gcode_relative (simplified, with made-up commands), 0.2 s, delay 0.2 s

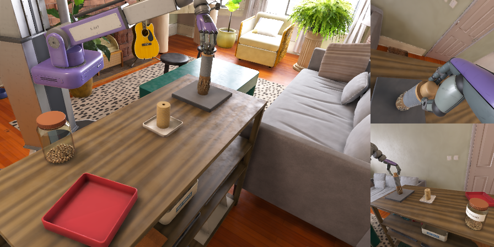R 755 -81 229, 0 1 -100, 53 -85 -1, 39, tips 15 20 122, 20 74 123, 4 75 123, -12 75 120, -27 76 107. Base. Camera 841 -1162 568, -12 82 -56, 98 19 7

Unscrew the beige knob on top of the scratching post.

G91 G1 X-0.6 Y0.0 Z0.6 A0.1 B0.1 C-14.5 S26.6
M100 (thumb) 0.0 3.1 0.0
M100 (index) 0.0 -3.0 0.0
M100 (middle) 0.0 -4.0 0.0
M100 (ring) 0.0 -3.0 0.0
M100 (little) 0.0 -2.9 0.0
